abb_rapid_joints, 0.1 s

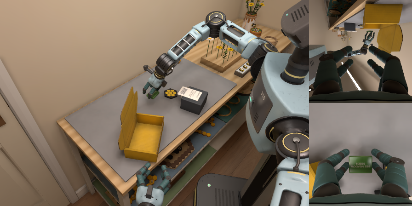R joints 108 47 -123 102 -106 64 -5, 554 -251 103, 35 -15 -92, -41 -91 0, 48, tips 19 -32 131, 19 32 131, -19 35 131, -19 -35 131. L joints 66 75 -89 87 -10 75 -21, 443 241 170, 0 -99 -17, 100 0 0, 36, tips 19 26 131, 19 -26 131, -19 -26 131, -19 26 131. Torso joints 678. Base. Camera 381 615 846, 13 -72 -69, -98 -18 0
T_ROB_R: MoveAbsJ [107.7,46.6,-122.6,102.1,-105.8,64.2,-5.5], vmax, fine, tool0;
T_ROB_R: g_MoveTo 48.4;
T_ROB_R: Set_thumb [18.7,-32.4,131.1];
T_ROB_R: Set_index [18.6,32.2,131.0];
T_ROB_R: Set_middle [-18.6,35.4,131.3];
T_ROB_R: Set_ring [-18.6,-35.5,131.3];
T_ROB_L: MoveAbsJ [65.8,74.6,-88.5,86.6,-9.8,74.6,-20.8], vmax, fine, tool0;
T_ROB_L: g_MoveTo 35.6;
T_ROB_L: Set_thumb [18.7,25.8,131.1];
T_ROB_L: Set_index [18.6,-26.0,130.8];
T_ROB_L: Set_middle [-18.6,-26.3,131.4];
T_ROB_L: Set_ring [-18.6,25.8,131.0];
Set_torso [677.7];
Set_base [0.0,0.0,0.0];

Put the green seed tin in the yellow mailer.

T_ROB_R: MoveAbsJ [110.1,41.9,-120.6,109.9,-104.5,66.9,-2.0], vmax, fine, tool0;
T_ROB_R: g_MoveTo 48.9;
T_ROB_R: Set_thumb [18.7,-32.1,131.2];
T_ROB_R: Set_index [18.6,32.7,131.5];
T_ROB_R: Set_middle [-18.6,16.9,128.3];
T_ROB_R: Set_ring [-18.6,-18.0,128.3];
T_ROB_L: MoveAbsJ [65.7,74.6,-88.5,86.6,-9.7,74.5,-20.9], vmax, fine, tool0;
T_ROB_L: Set_thumb [18.7,25.0,131.4];
T_ROB_L: Set_index [18.6,-26.1,130.7];
T_ROB_L: Set_middle [-18.6,-26.2,131.5];
T_ROB_L: Set_ring [-18.6,25.7,131.1];
Set_base [0.0,0.1,0.0];
